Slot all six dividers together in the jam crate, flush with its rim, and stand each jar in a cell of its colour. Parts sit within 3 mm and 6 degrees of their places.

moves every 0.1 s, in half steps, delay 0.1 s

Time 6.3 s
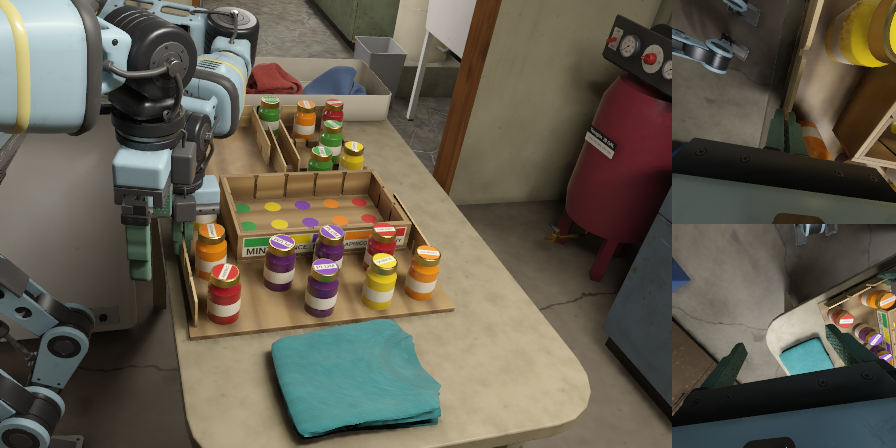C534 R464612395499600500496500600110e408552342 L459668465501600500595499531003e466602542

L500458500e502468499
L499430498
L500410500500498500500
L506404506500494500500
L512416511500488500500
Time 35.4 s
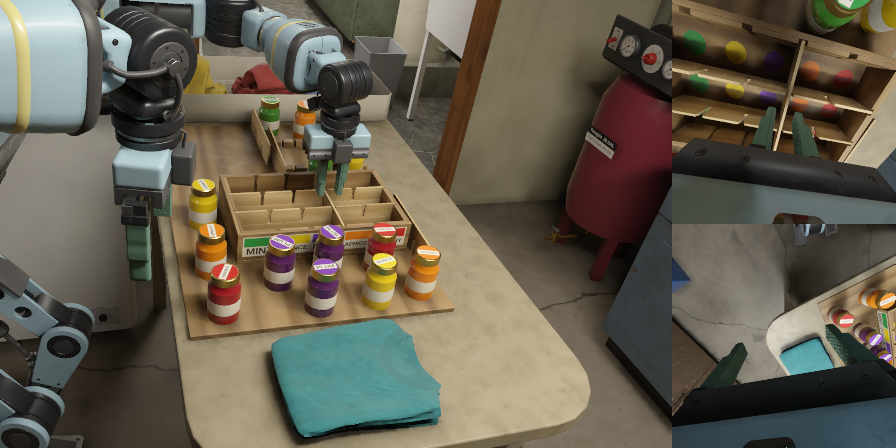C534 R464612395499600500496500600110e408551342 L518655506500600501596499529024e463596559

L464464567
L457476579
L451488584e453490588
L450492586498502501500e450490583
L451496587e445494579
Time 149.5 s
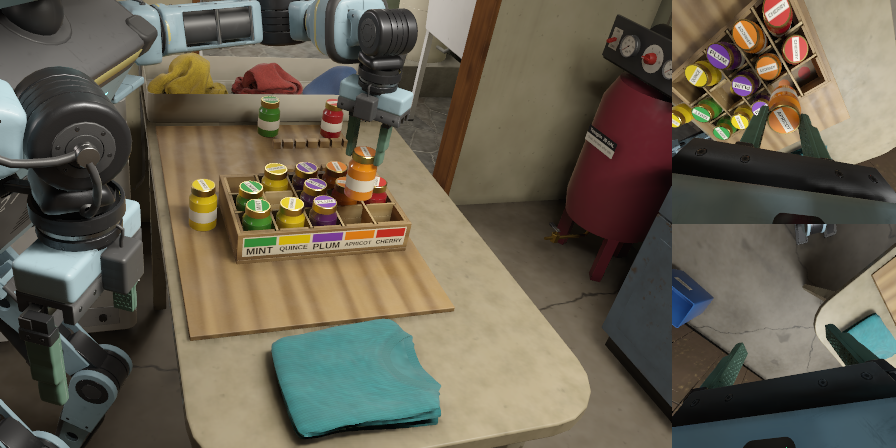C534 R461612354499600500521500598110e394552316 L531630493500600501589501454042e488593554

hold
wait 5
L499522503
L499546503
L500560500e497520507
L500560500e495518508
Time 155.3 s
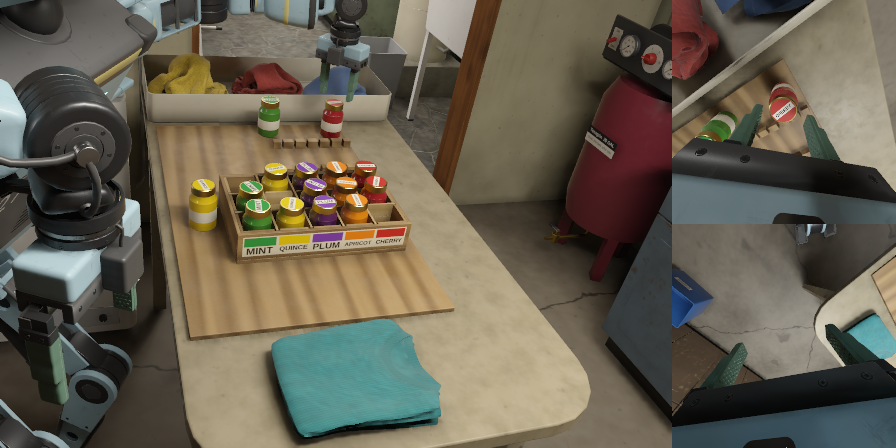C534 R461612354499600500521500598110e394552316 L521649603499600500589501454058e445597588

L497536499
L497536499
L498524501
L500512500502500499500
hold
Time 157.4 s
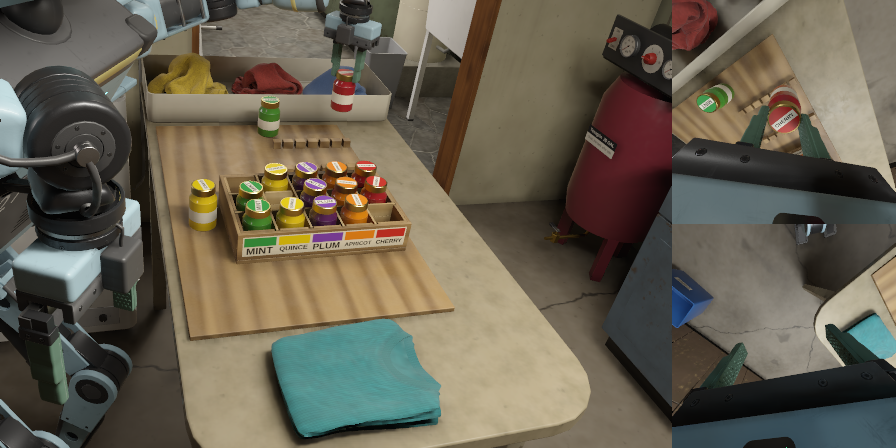C534 R461612354499600500521500598110e394552316 L524631586499600502589501454042e449596587

L523494396
L523498394e539498480
L523498396e544494475
L523498394
L523500394498502501500
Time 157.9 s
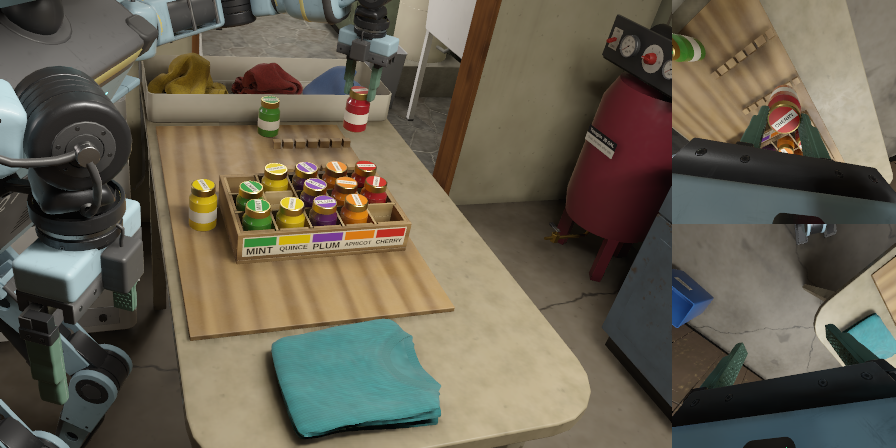C534 R461612354499600500521500598110e394552316 L531629558500600502589501454042e460596582

L523500396
L522498395
L523498394
L523498394
L524498395e551496442
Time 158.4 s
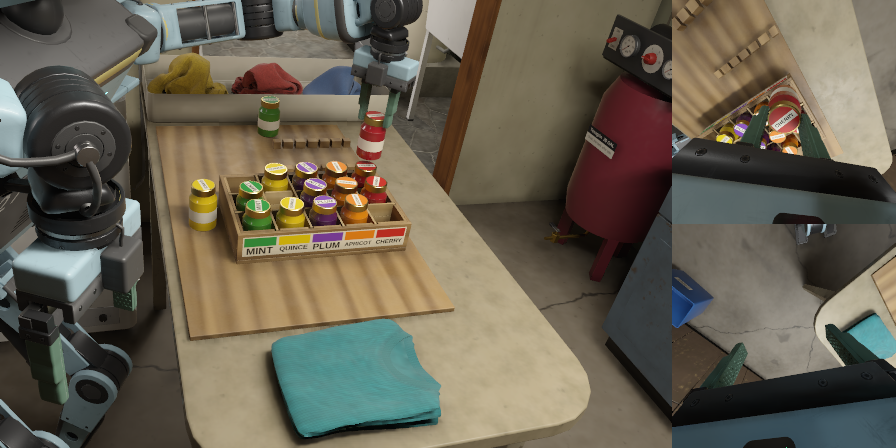C534 R461612354499600500521500598110e394552316 L538630529499600501588501453042e475597570

L523498396e549492439
L522498399e547484435
L521500405e541482437
L516498427e527484453
L510498451
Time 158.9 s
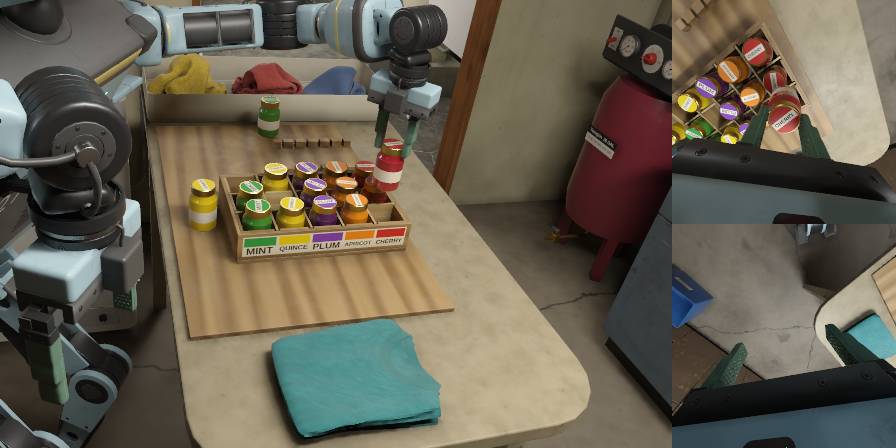C534 R461612354499600500521500598110e394552316 L544630502499600501588501453042e488594553

L505498478
L501498494
hold
hold
hold
L500522500499498498500
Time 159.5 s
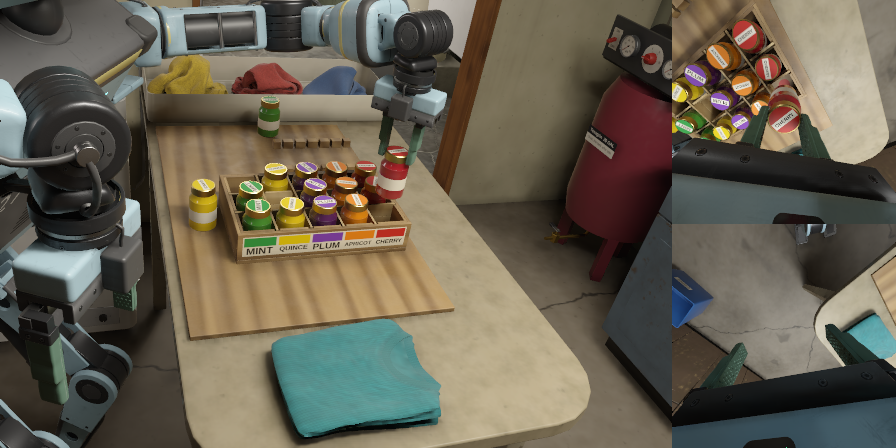C534 R461612354499600500521500598110e394552316 L545630497499600501588501453042e491593549

L499544498
L498558501
L500560500
L500562500
L500558500
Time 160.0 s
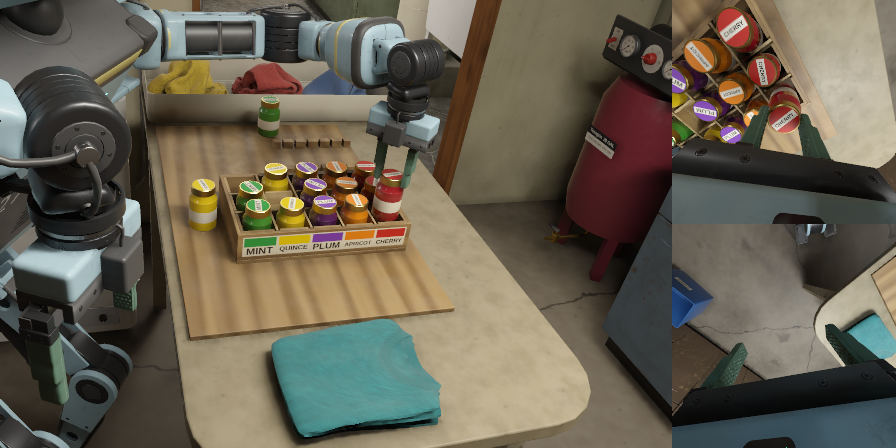C534 R461612354499600500521500598110e394552316 L545643497500600500589500454042e490599550

L498550501
L498538501
L500522500
L500510500500500500510
hold
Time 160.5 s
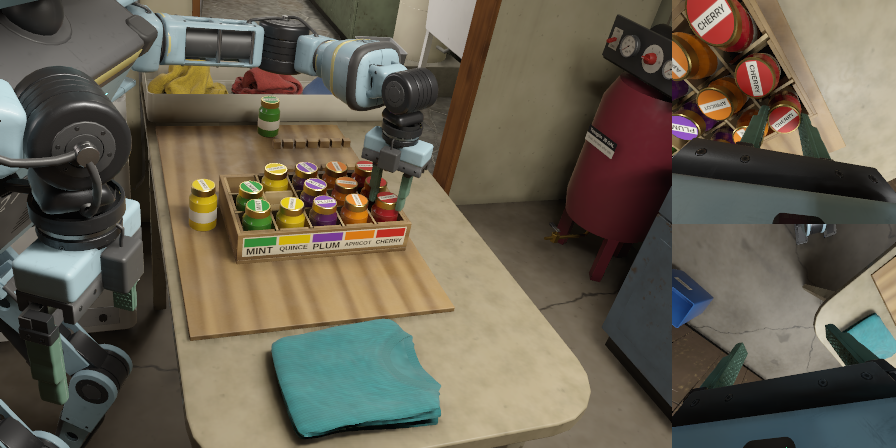C534 R461612354499600500521500598110e394552316 L545654497500600500589500454044e489605551

hold
L500500500
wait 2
L500488500
L500474500
L500460500e503476498
L500454500
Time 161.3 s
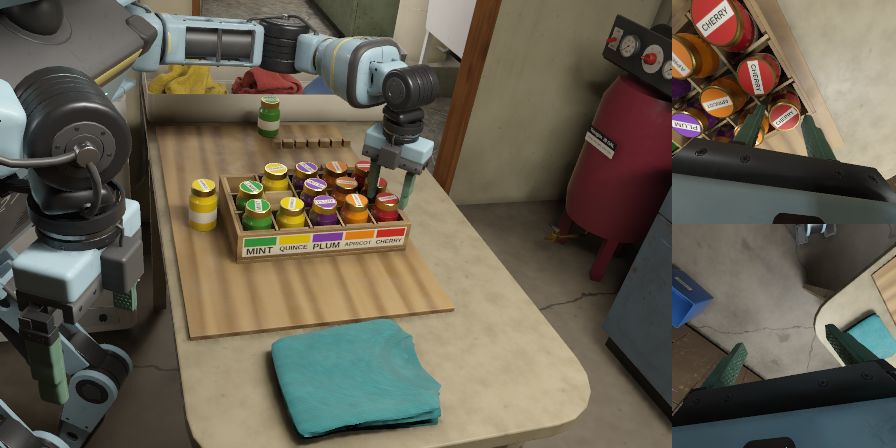C534 R461612354499600500521500598110e394552316 L545651497500600500589500454052e489604551

L500460500
L500474500
L500486500
hold
hold
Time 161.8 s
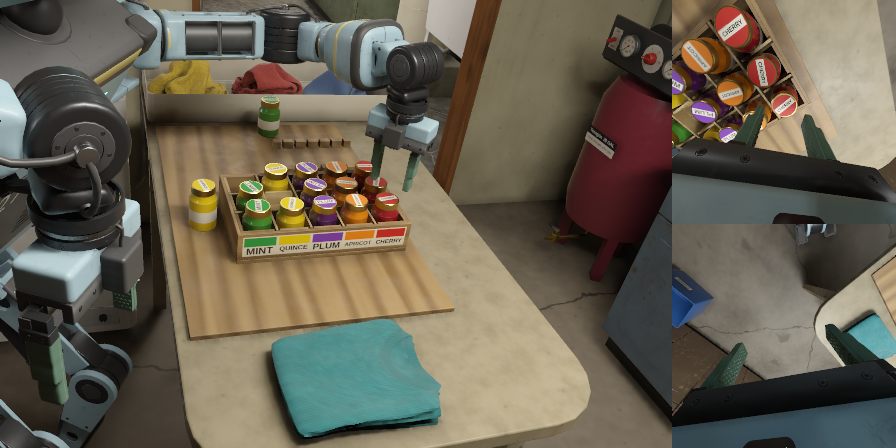C534 R461612354499600500521500598110e394552316 L545642497500600500589500454052e490599550

L500500500 B500500501
B498500510
B495501527
B491501544
B489501555
B488501560
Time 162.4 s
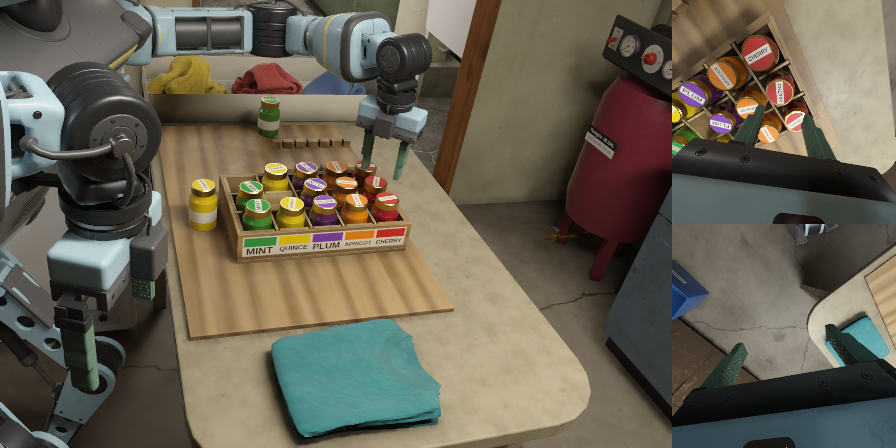C534 R466612361499600501514500599110e402552318 L539642509500600500592500460052e480599558

B489501557
B492501546
B495500530
hold
hold
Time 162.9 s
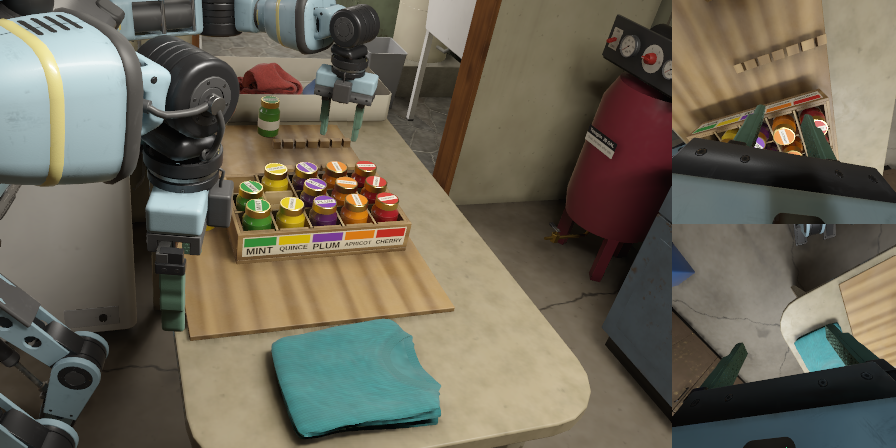C534 R477611379499600500495500600110e421552325 L521642539500600500598500478052e454599576

hold
hold
hold
hold
hold
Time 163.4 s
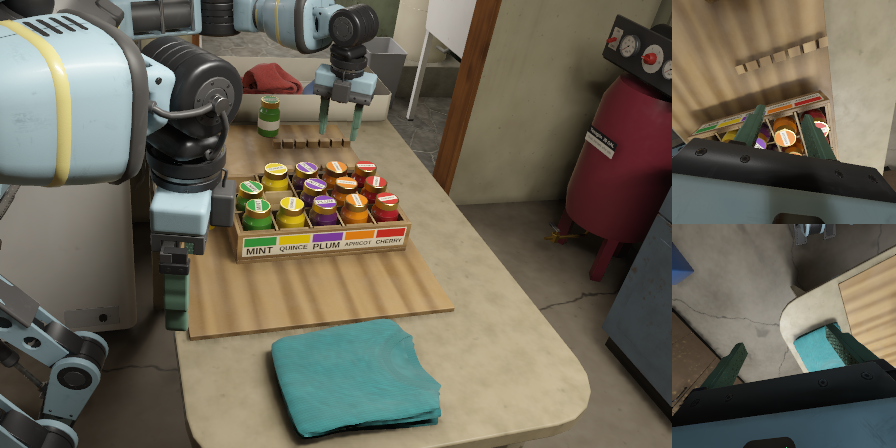C534 R477612378499600500495500600110e421552325 L521642538500600500598500478052e454599575

L484502489500502500506
L465504474500504500500
L447506460500506500500
L432506448500508500500
L423506444500510500500
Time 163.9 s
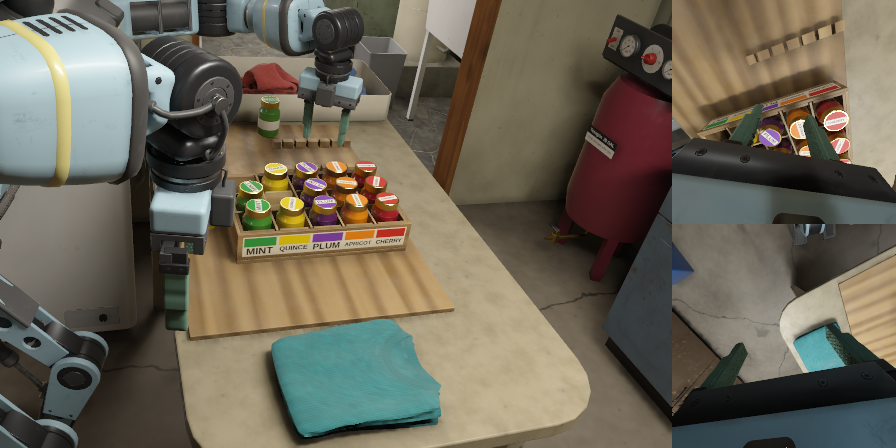C534 R477612379499600500495500600110e421552325 L512643532500600500597500475058e452600577

L418508440500512500500
L420508439499510503500e494502506
L420508439499510503500
L420508439500510500500
L420508439500510500500
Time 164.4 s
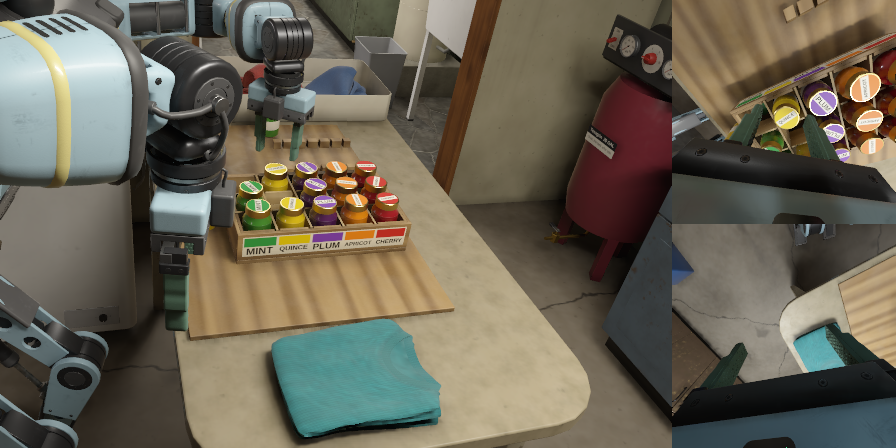C534 R477612378499600500495500600110e421552325 L490645515501600500594500465058e449602580

L420508439499510503500
L420508439499510503500
L424508442498510501500e525502472
L430508447498510501500
L445506461500508500500
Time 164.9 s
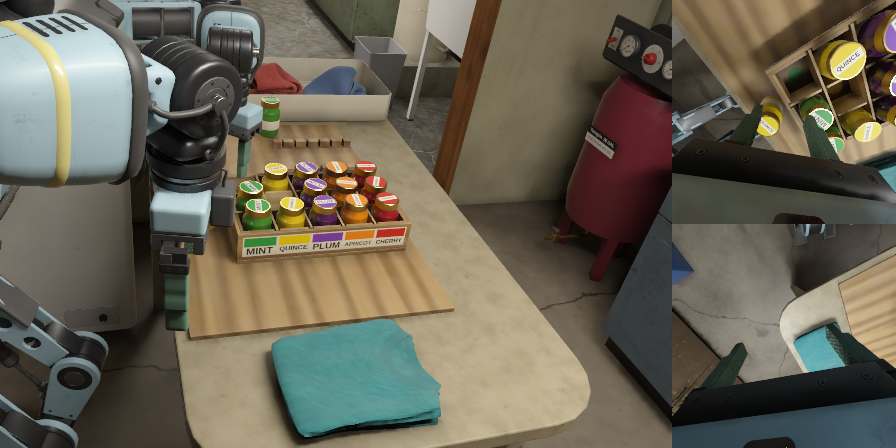C534 R477612378499600500495500600110e421552325 L469647499501600500590499457058e454604575

L465506474501506502500
L483504487
hold
hold
hold
L502518499
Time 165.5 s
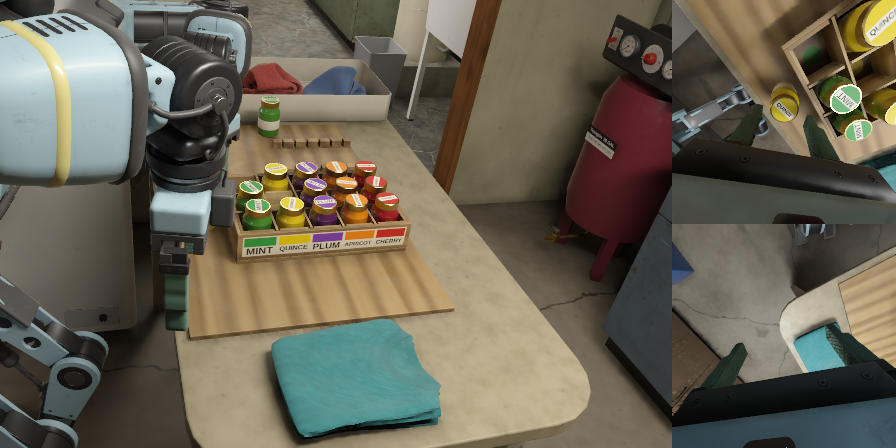C534 R477612379499600500495500600110e421552325 L462648494500600500588500453058e458605570

L502536499499498498500
L500536500
L498524501
L500512500
L500504500
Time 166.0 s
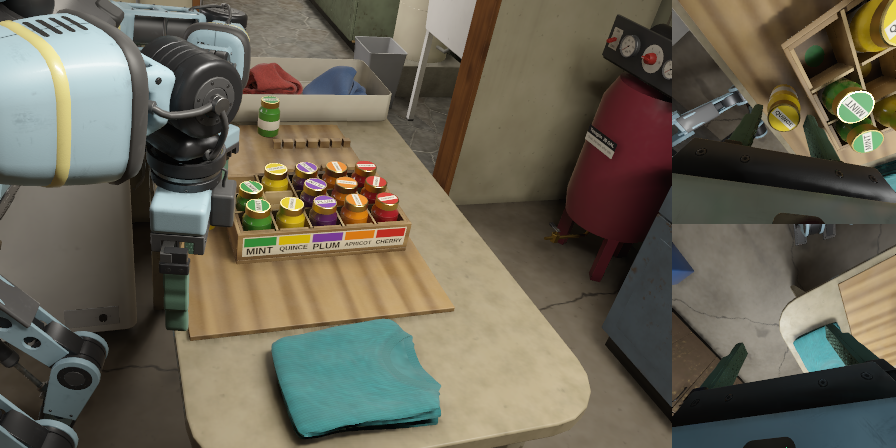C534 R477612379499600500495500600110e421552325 L462655494501600500589499454058e457609570

hold
L500500500500500500476
hold
hold
hold
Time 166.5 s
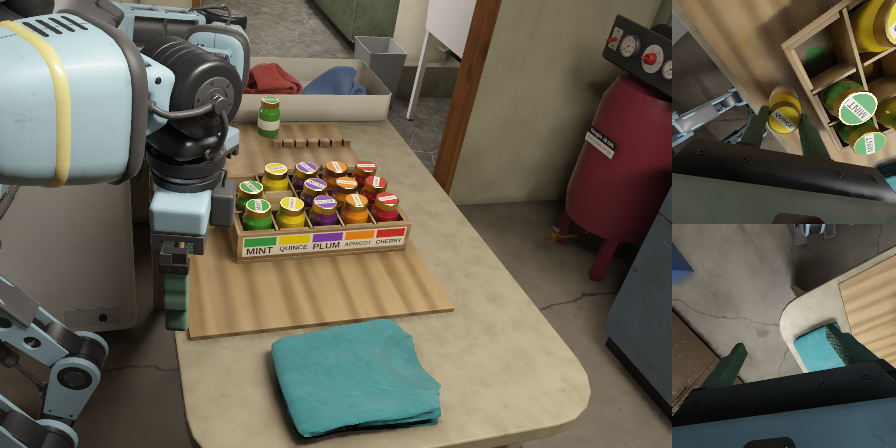C534 R477612379499600500495500600110e421552325 L462656494501600500589499454042e457609571

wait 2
L500484500
L500462500
L500436500
L502420499
L510412501e508446495
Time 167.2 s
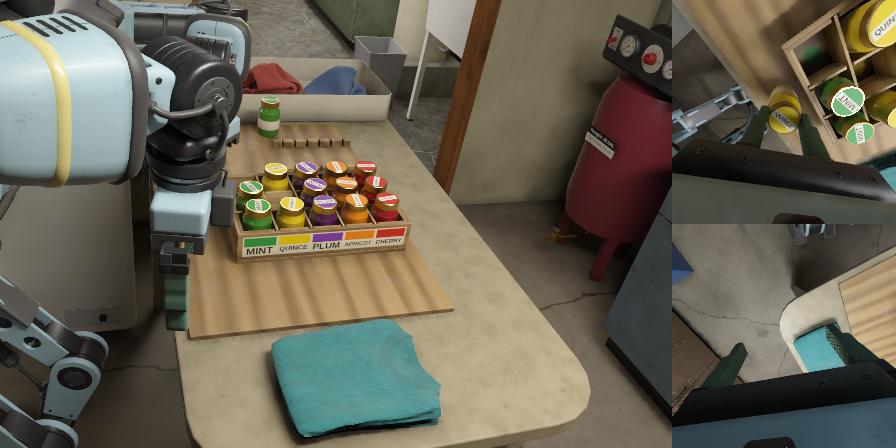C534 R477612379499600500495500600110e421552325 L462650494501600500589499454042e458605570

L523416502e503434498
L548432505e498438501
L571452508e500458496
L586474510e503480493
L596488511e506476487
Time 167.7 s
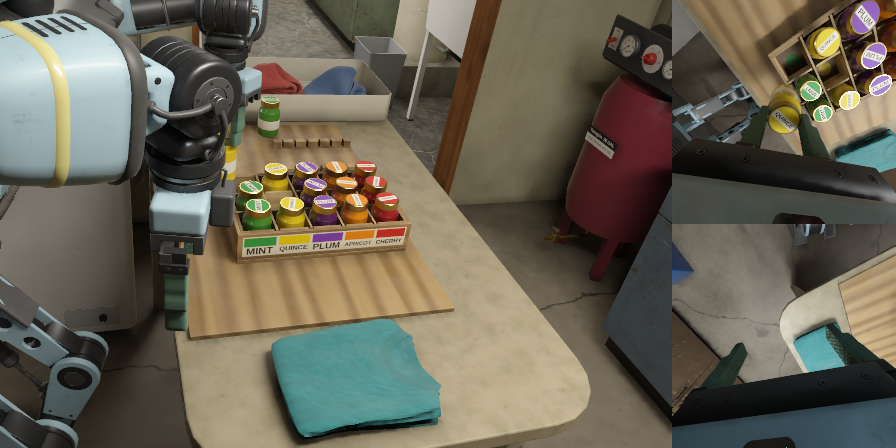C534 R477612378499600500495500600110e421552325 L472629495500600500589500454042e459591569

L593500510e508480486
L585504508501502497500
L564510508
L541514505
L520510502
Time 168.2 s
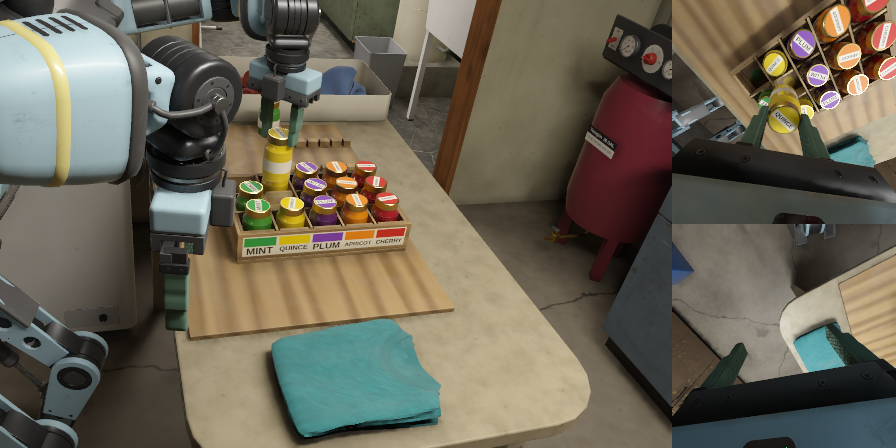C534 R477612378499600500495500600110e421552325 L495628498500600500589500453042e461588566

hold
hold
hold
L500522500501500502500
L500546500
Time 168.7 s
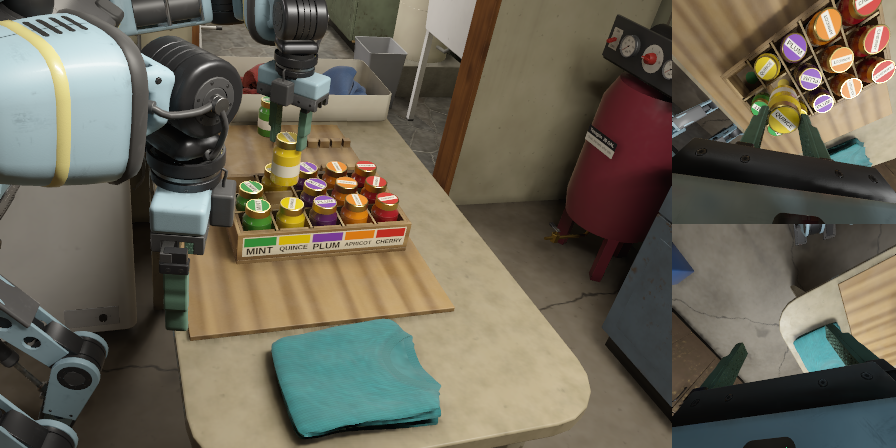C534 R477612378499600500495500600110e421552325 L498630498501600500588499453042e462589565

L500558500
L500558500
L500560500e498526504
L500560500e498524504
L500550500e498522504
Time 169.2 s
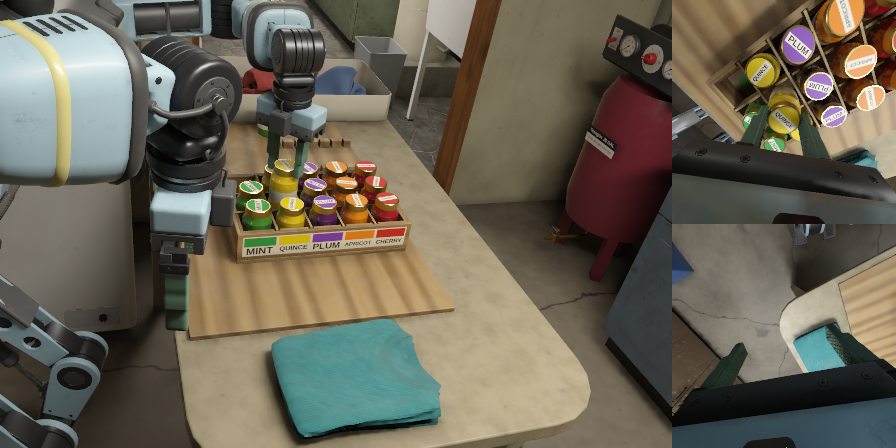C534 R477612379499600500495500600110e421552325 L498643498500600501588500453042e462597566

L497538499e498518504
L499520498
L500510500500500500510
hold
L500502500
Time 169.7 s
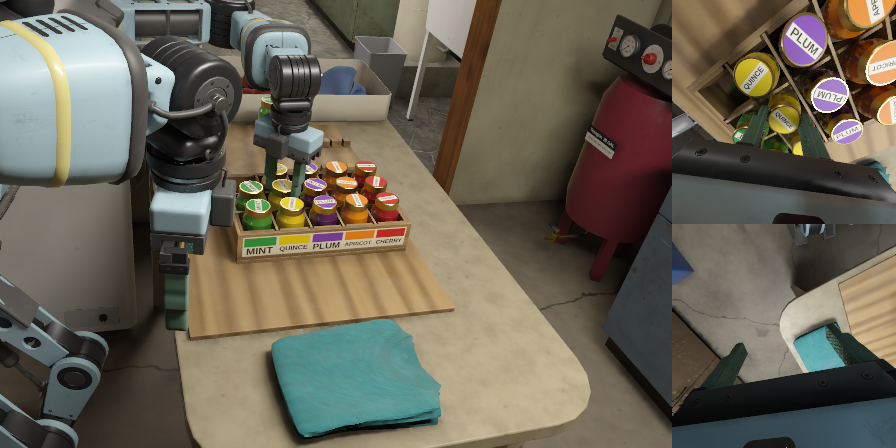C534 R477612379499600500495500600110e421552325 L497654498500600501588500453044e462601566

hold
hold
hold
L500478500
L499456503500500500506
L497446518
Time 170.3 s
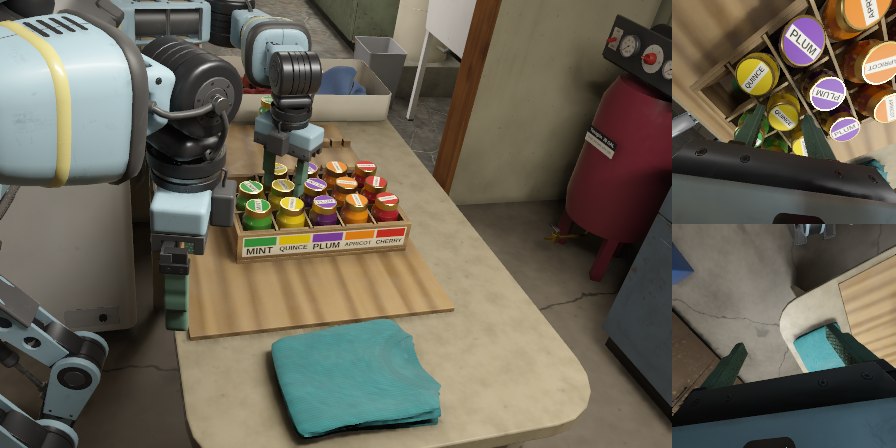C534 R477612379499600500495500600110e421552325 L497651498500600500588500453052e462600566

L495446541
L491458569
L489470592e445484563
L486484603e435492566
L486492606e432500561
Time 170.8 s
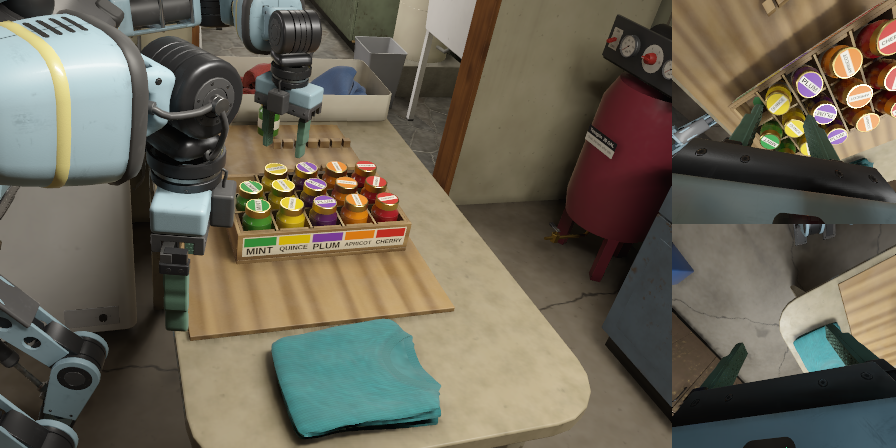C534 R477612379499600500495500600110e421552325 L495639515501600501588500453058e453595576

L486498606e431500555
L486500606
L486500606
L486500606
L486500606501498502500
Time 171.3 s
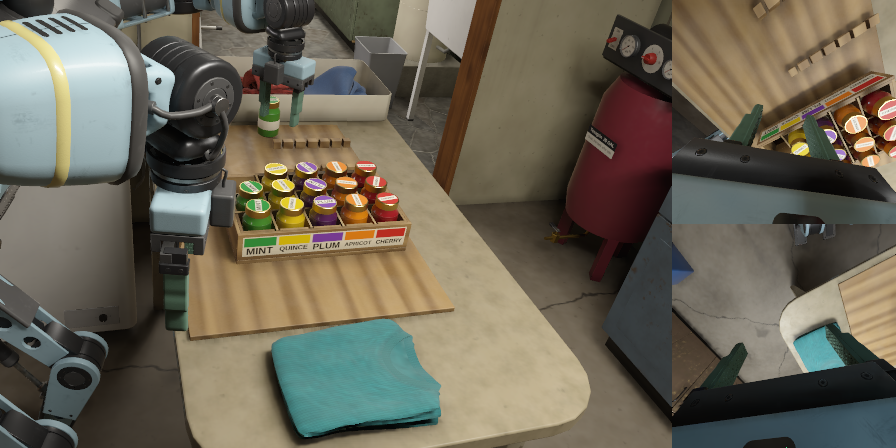C534 R477612379499600500495500600110e421552325 L491639544500600500588500453058e433595591

L486500606
L486500606500500500500
L486500606
L486506606
L486512603
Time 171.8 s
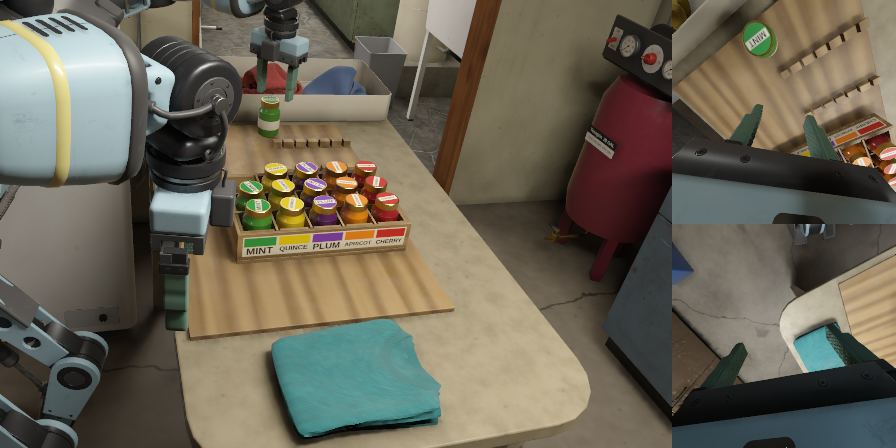C534 R477612379499600500495500600110e421552325 L486639573499600500589501454058e416596598

L488522597
L490532586
L493538556
L496534528
L499520510
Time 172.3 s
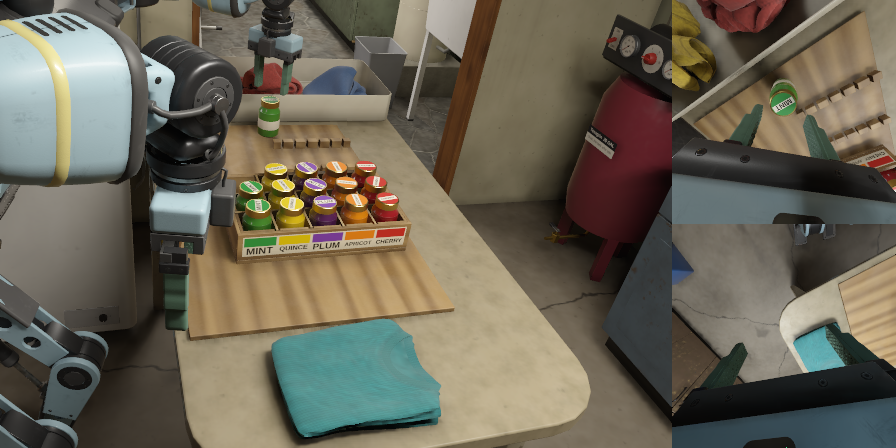C534 R477612379499600500495500600110e421552325 L483647594499600500589501454058e407597600

hold
hold
hold
hold
L502520499
L502538499
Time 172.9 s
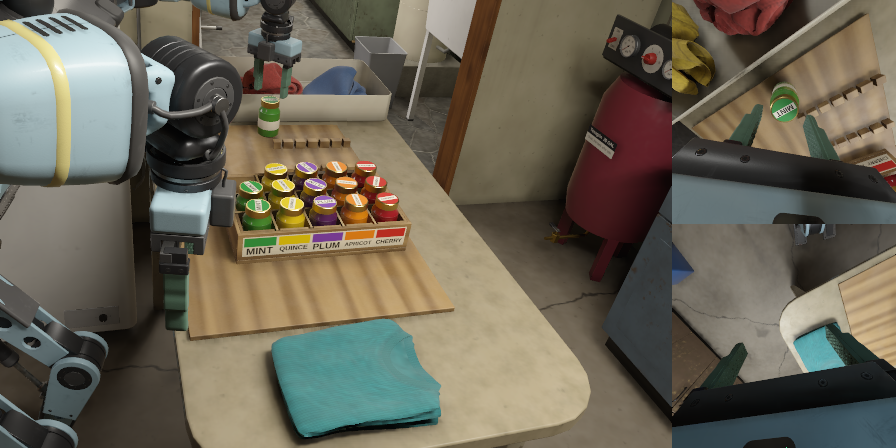C534 R477612378499600500495500600110e421552325 L483649595499600501589501454058e407598600

L502538499
L500524500
L500512500
hold
hold
